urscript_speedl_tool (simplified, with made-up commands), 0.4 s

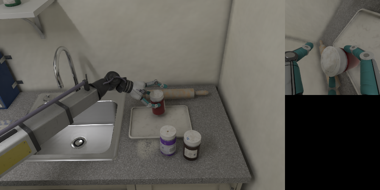R 33 685 888, 85 51 13, -50 86 -7, 85, tips 0 -64 146, 39 20 147, -38 20 147. Camera 1717, -4 60 80, 100 6 0

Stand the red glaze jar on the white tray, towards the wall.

speedl(in_tool([0.000, 0.012, 0.025, -0.10, 0.00, 0.00]), a=5)
rq_move(130)
set_thumb([0.000, 0.000, 0.000])
set_index([0.000, 0.000, 0.000])
set_middle([0.000, 0.000, 0.000])
